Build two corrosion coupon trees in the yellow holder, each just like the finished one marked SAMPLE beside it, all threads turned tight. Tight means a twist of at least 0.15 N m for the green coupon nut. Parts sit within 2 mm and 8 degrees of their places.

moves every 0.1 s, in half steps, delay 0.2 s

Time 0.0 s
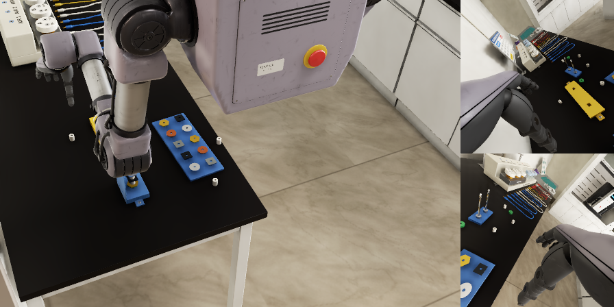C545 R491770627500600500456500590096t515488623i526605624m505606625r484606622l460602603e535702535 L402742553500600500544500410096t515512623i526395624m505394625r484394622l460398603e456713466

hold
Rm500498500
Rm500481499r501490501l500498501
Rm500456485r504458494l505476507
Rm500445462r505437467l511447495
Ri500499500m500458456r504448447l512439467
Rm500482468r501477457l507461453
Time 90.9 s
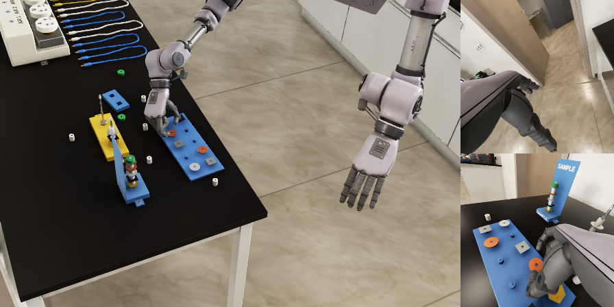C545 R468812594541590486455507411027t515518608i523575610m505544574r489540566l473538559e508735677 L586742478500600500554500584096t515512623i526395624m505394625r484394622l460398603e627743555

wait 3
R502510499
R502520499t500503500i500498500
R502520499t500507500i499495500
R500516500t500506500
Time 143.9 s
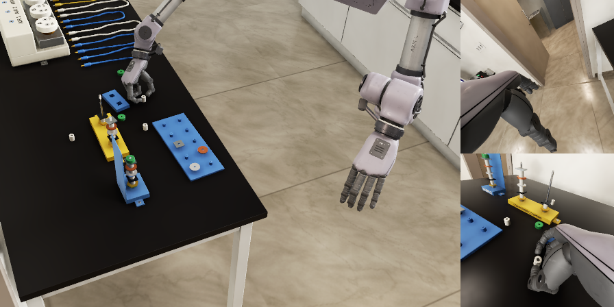C545 R440819638536590476427511432008t516530608i522562609m505543575r489540567l473538560e492717691 L586742478500600500554500584096t515512623i526395624m505394625r484394622l460398603e627743555

Rt500496500i500499500r500500499l500500499
Rt500497499i500497498m500500497r500500497l500500498
Ri500497498l500500497
Rt500503499i499495499m500500497r500500497
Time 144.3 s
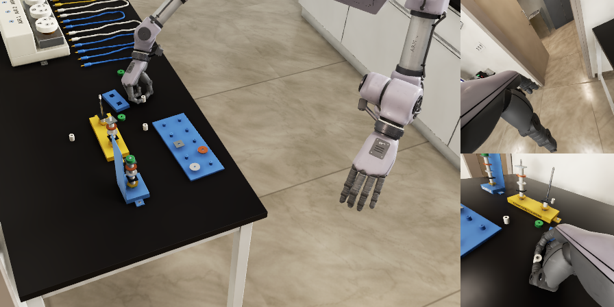C545 R440820638536590476427511432005t516531608i522559609m505543574r489540565l473538559e492718691 L586742478500600500554500584096t515512623i526395624m505394625r484394622l460398603e627743555

Rm500500497r500500497l500500498
Rt501504499m500500497r500500497l500500498
R500498500t501504499i500496499m500500497r500500497l500500498
R498488501t501505499m500500497r500500497l500500498
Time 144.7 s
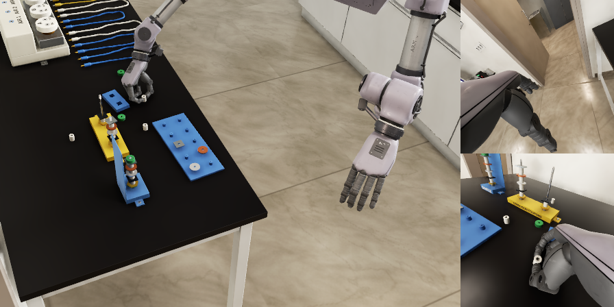C545 R440820638536590476427511432004t515531608i522556609m505543570r489540561l473538556e492718691 L586742478500600500554500584096t515512623i526395624m505394625r484394622l460398603e627743555

R496474498m500500497r500501498l500500498
R487448484i499495498m500500497r500501498l500501498
R476426468m500501498r500501499
R465424454498500501500
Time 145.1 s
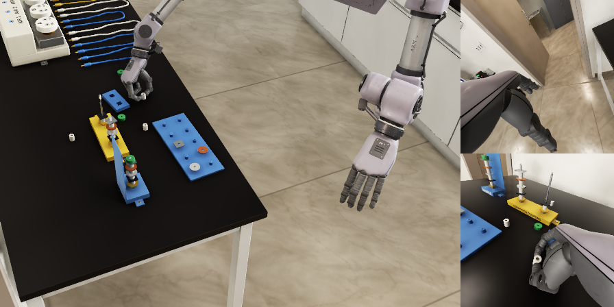C545 R439814637536590476427511432003t516532608i522556610m505544566r488541558l473538554e490712694 L587742478500600500554500584096t515512623i526395624m505394625r484394622l460398603e627743555

R458428442
R456436436i500495497r500501499l500501499
R453440435497500500500
R450442435
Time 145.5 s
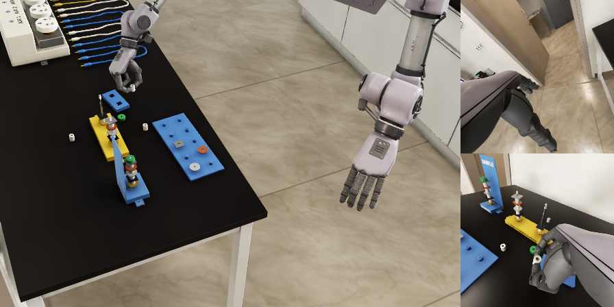C545 R430798625535590476427510432003t516532608i522556610m505544565r488541558l473539553e483705694 L586742478500600500554500584096t515512623i526395624m505394625r484394622l460398603e627743555

R449446433
R449450431498500501500
R450456432
R456470443
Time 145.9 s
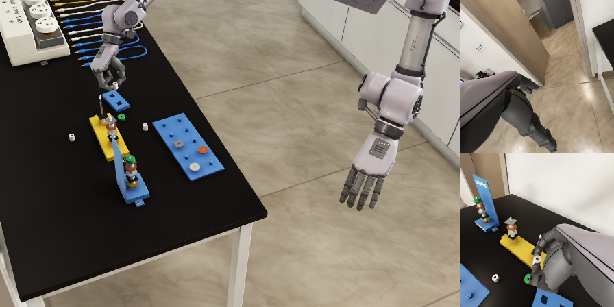C545 R419786611535590475427509432003t516532608i522556610m505544565r488542557l472539552e479708686 L586742478500600500554500584096t515512623i526395624m505394625r484394622l460398603e627743555

R466488455
R484506477
R497514493
hold
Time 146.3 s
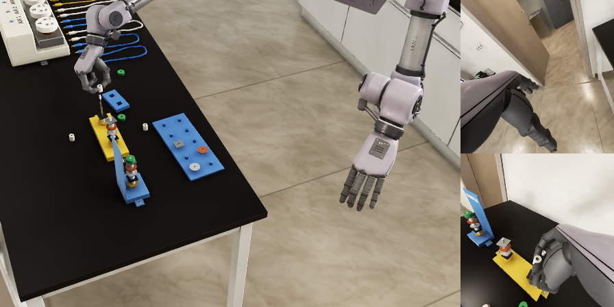C545 R411783601535590474427509432003t516532608i522556610m505544565r488542557l472539552e477715674 L586742478500600500554500584096t515512623i526395624m505394625r484394622l460398603e627743555

R500502500
hold
hold
R498502501498500501500
R498504501497500503500
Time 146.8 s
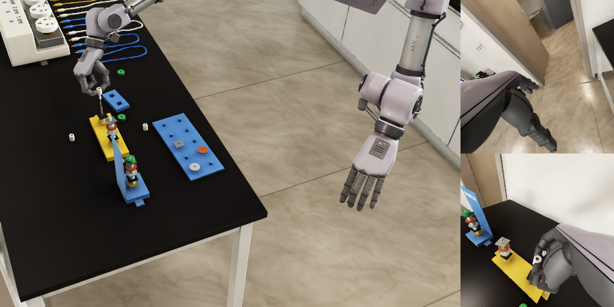C545 R411784601535590474427509432003t516532608i522556610m505544565r488542557l472539552e478716673 L586742478500600500554500584096t515512623i526395624m505394625r484394622l460398603e627743555

R498508501497500503500
R500510500
R500510500
R500512500
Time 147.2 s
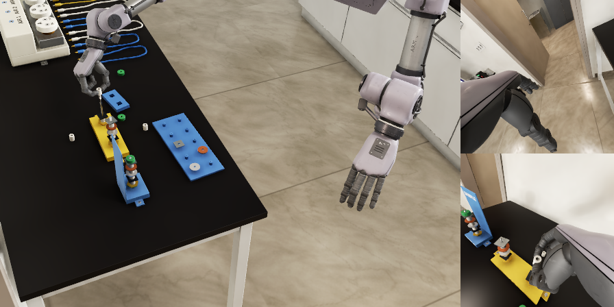C545 R411785601534590473427507432003t516532608i522556610m505544565r488542557l472539552e478716673 L586742478500600500554500584096t515512623i526395624m505394625r484394622l460398603e627743555

R500518500
R500526500
R500540500
R500550500
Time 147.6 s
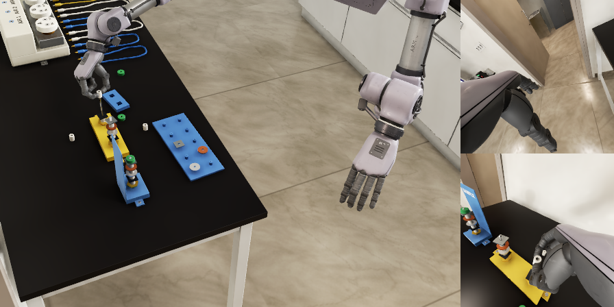C545 R411789601534590473427507432003t516532608i522556610m505544565r488542557l472539552e479718670 L586742478500600500554500584096t515512623i526395624m505394625r484394622l460398603e627743555

R500556500
R500556500t500503499i500495496
R500546500
R500532500i500496497
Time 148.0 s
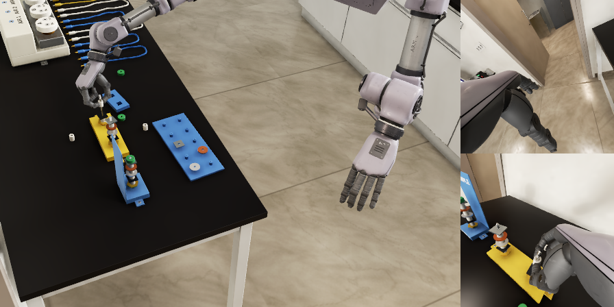C545 R411799601534590472427507432003t516532608i522556610m505544565r488542557l472539552e480723661 L586742478500600500554500584096t515512623i526395624m505394625r484394622l460398603e627743555

R498518501t500501500i500499500
R500510500i500501501
R500506500t501500500
Rt501499500i500501500
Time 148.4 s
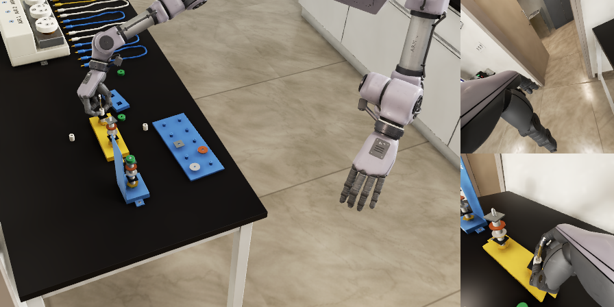C545 R411806601534590472427506432004t515531609i522556609m505544565r488542557l472539552e479724656 L586742478500600500554500584096t515512623i526395624m505394625r484394622l460398603e627743555

Ri500501500
Rt500496500i500503500
Rt500493499i501509499m500499503r500499503l500499502
Ri501509500m500499505r500499505l500499504
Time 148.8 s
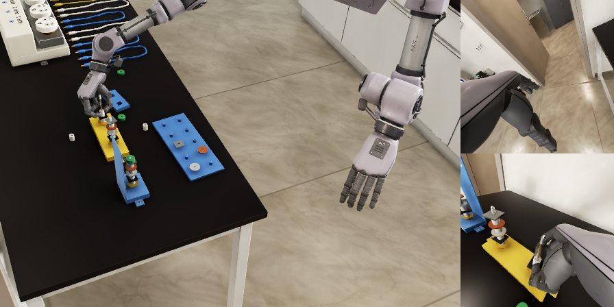C545 R411806601534590473427506432006t516530609i522558610m505544565r488542557l472539552e479724656 L586742478500600500554500584096t515512623i526395624m505394625r484394622l460398603e627743555

Rt500497500m500499507r500498506l500498505
R500496500t500501500m500500506r500499505l500499505
R500476500r500499504
R498452501l500500502
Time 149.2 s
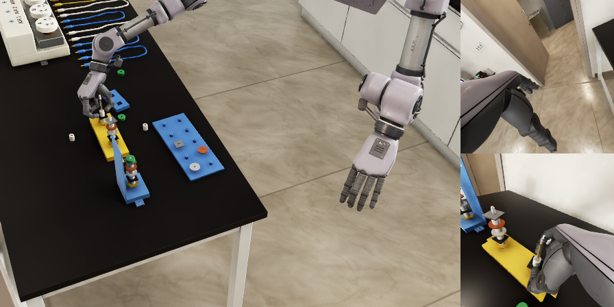C545 R411806601534590473427507432016t516524608i523567610m505543571r489540562l473538557e479724656 L586742478500600500554500584096t515512623i526395624m505394625r484394622l460398603e627743555

R500438503m500500501
R500432500r500500501
R500430500
R507434497t500498500i500502499
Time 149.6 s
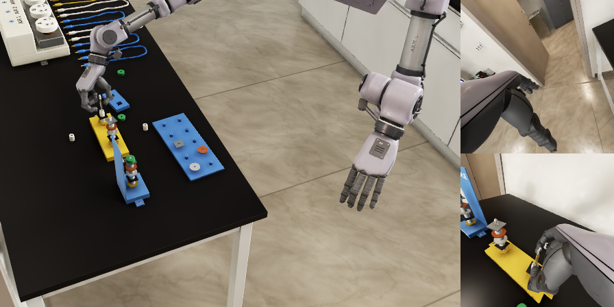C545 R411795601533590473427506432015t516525608i523567610m505543574r489540566l473538559e479721667 L586742478500600500554500584096t515512623i526395624m505394625r484394622l460398603e627743555

R538460480499498498500t500495501i501505500
R570488459t500492500i501508500
R588506449499496498500
R589514448
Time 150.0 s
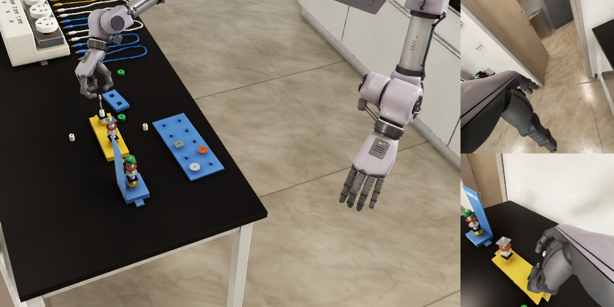C545 R416784598533590473427507432020t516522609i523570610m505543574r489540566l473538559e481717677 L586742478500600500554500584096t515512623i526395624m505394625r484394622l460398603e627743555

R588516449
R586520451500498500500
R588522449500496500500
R585522449
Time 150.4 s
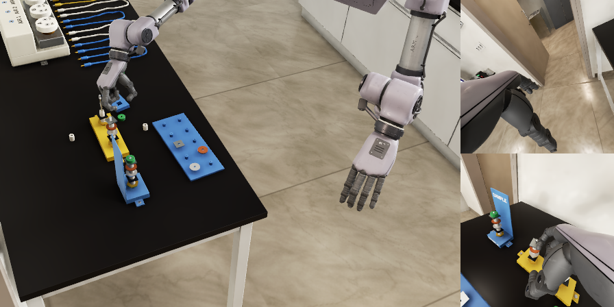C545 R436787587534590474429507430027t516517608i524575610m505543574r489540566l473538559e492727676 L586742478500600500554500584096t515512623i526395624m505394625r484394622l460398603e627743555

R585524449499496498500
R586526451
R586526451500496500500
R585528452
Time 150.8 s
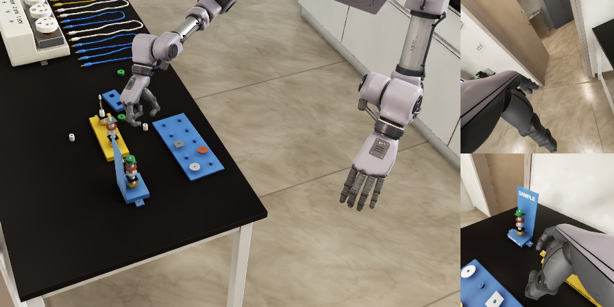C545 R454792576535590474430507429027t516517608i524575610m505543574r489540566l473538559e508739668 L586742478500600500554500584096t515512623i526395624m505394625r484394622l460398603e627743555

R583532450500498500500
R585536452500496500500
R582540454
R574542458500498500500
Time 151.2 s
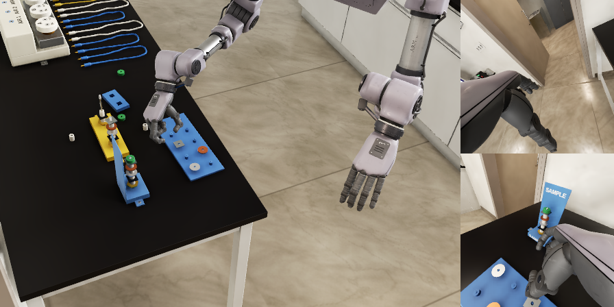C545 R473799566535590475432507427027t516517608i524575610m505543574r489540566l473538559e527747656 L586742478500600500554500584096t515512623i526395624m505394625r484394622l460398603e627743555

R556544467500498500500
R536542478
R514532491
R503522497
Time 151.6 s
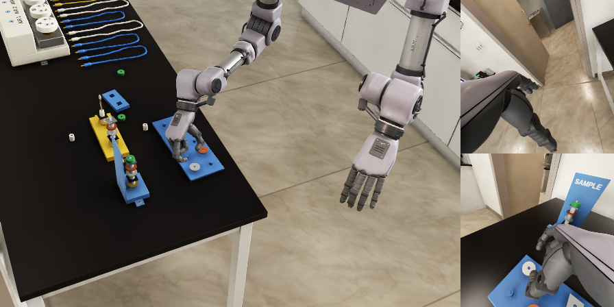C545 R487808558536590476433507426027t516517608i524575610m505543574r489540566l473538559e539748647 L587742478500600500554500584096t515512623i526395624m505394625r484394622l460398603e627743555

R500510500
hold
hold
hold
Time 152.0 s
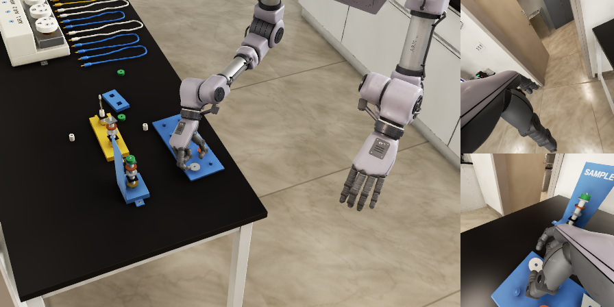C545 R488812557536590476433507426027t516517608i524575610m505543574r489540566l473538559e539748646 L586742478500600500554500584096t515512623i526395624m505394625r484394622l460398603e627743555

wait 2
R500510500
R500520503t500503500i500498500
R500522503t500506500i500495500
R500516500i499491500
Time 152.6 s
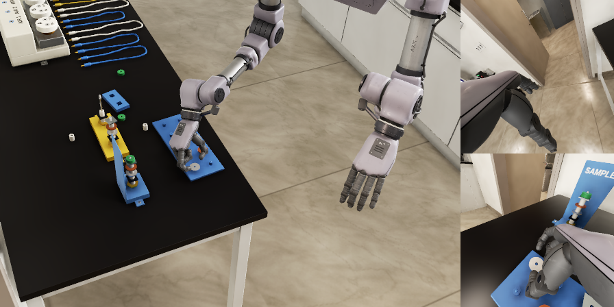C545 R489814557536590476433507426027t516518608i523575610m505543574r489540566l473538559e539748646 L586742478500600500554500584096t515512623i526395624m505394625r484394622l460398603e627743555

R499510498i500495500
Rt500502500i500495500
Ri500497500
Rt500502500
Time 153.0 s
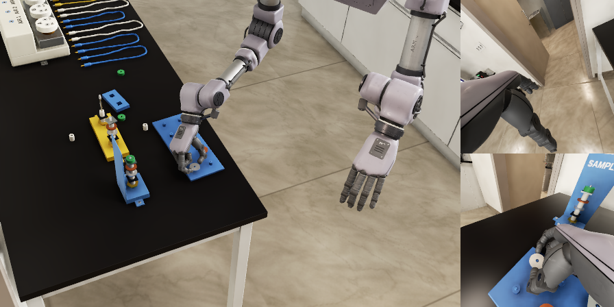C545 R488817557536590476433507426017t516524608i523568610m505543574r489540566l473538559e538748645 L586742478500600500554500584096t515512623i526395624m505394625r484394622l460398603e627743555

Rt500503500
Rt500499500
Rt500502499i500496498m500500499r500500499l500500499
Rt500503499i500495498m500500497r500500497l500500497
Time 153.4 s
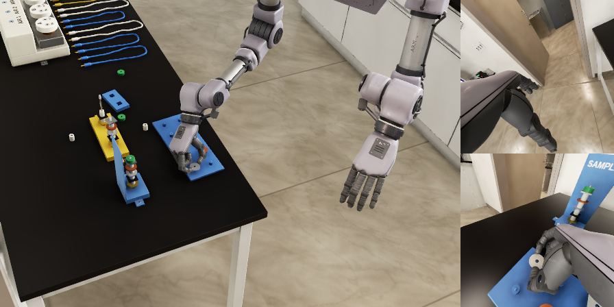C545 R488816557536590476433507426015t516525608i523566610m505543574r489540566l473538559e538748645 L586742478500600500554500584096t515512623i526395624m505394625r484394622l460398603e627743555

R501498502t500504499
R501488502m500500497r500500497
R497476503t501502499i500497499m500500497r500500497l500500498
R473456514m500500497l500501498
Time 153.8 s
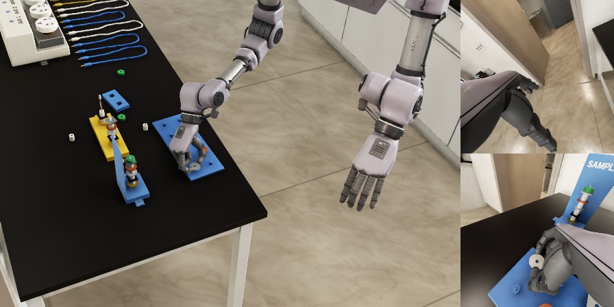C545 R489815557536590476433507426015t515525609i523565610m505543571r489540563l473538556e539748646 L586742478500600500554500584096t515512623i526395624m505394625r484394622l460398603e627743555

R449440529r500501498
R429440539
R421450546
R418458548
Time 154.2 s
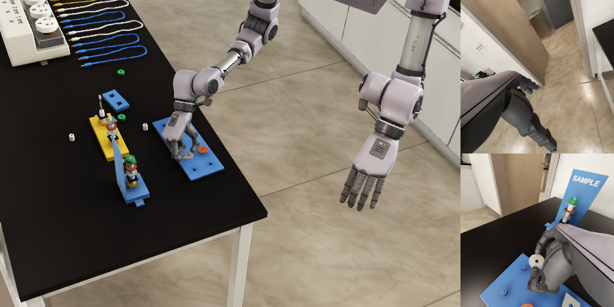C545 R479804562536590476433506426015t516525608i523565610m505543568r489541560l473538554e531747653 L586742478500600500554500584096t515512623i526395624m505394625r484394622l460398603e627743555

R417462547
R417464547
R415466548
R415470551
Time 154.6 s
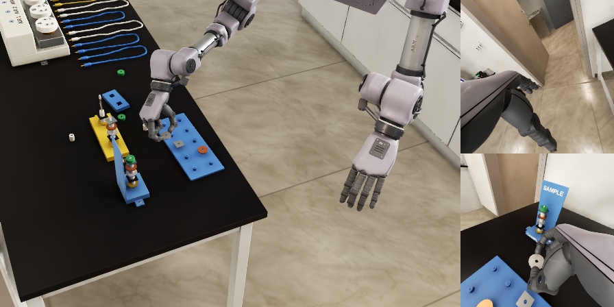C545 R461796573536590476433507426015t516525608i523565610m505543568r488541560l473538554e511741665 L586742478500600500554500584096t515512623i526395624m505394625r484394622l460398603e627743555

R414472549
R414472549
R414472549
R414474549
